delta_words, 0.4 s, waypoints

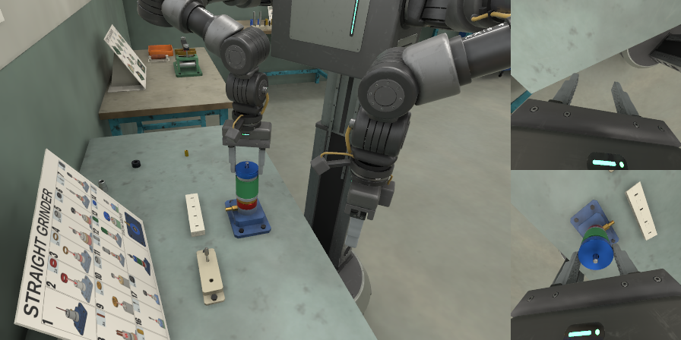R -13 441 671, 0 100 0, -99 0 10, 58. L 198 426 445, 0 100 0, 39 0 92, 62. Base. Camera 607, 1 55 83, 100 -2 0

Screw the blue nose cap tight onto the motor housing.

R right 1 down 1 cw 54 close 8 L right 1 B500500500
